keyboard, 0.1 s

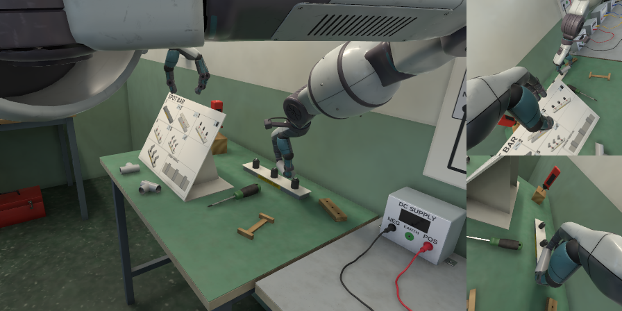R 172 381 888, 13 99 2, -18 0 98, 32, tips 22 22 153, 22 93 154, 9 56 78. L -143 162 982, 0 100 0, -99 0 -16, 54, tips 21 -20 153, 30 -95 155, 6 -95 155. Base. Camera 496, 1 37 93, 100 -4 0

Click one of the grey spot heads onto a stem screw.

R> a4 r3 w11 k1 e3 j3 x15
